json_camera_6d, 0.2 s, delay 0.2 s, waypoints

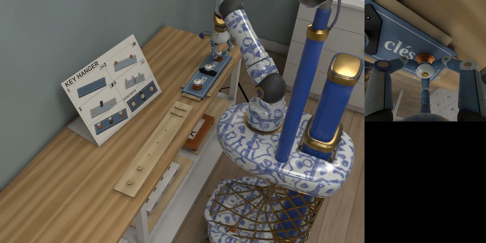R 183 -338 2044, 0 70 72, 46 -64 62, 31, tips 0 -23 132, 21 11 132, -20 12 132. Base. Camera 1265, 1 -70 -71
{"arm": {"position": [0.183, -0.338, 2.044], "rotation": [-0.890, -0.329, 0.315, 0.456, -0.638, 0.621], "gripper": 0.031, "thumb": [0.000, -0.023, 0.132], "index": [0.021, 0.011, 0.132], "middle": [-0.020, 0.012, 0.132]}, "base": [0.000, 0.000, 0.000]}

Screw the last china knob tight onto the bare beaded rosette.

{"arm": {"position": [0.183, -0.339, 2.043], "rotation": [-0.118, -0.718, 0.686, 0.993, -0.081, 0.087], "gripper": 0.016, "thumb": [0.000, -0.019, 0.129], "index": [0.013, 0.009, 0.128], "middle": [-0.014, 0.007, 0.128]}, "base": [0.000, 0.000, -0.001]}
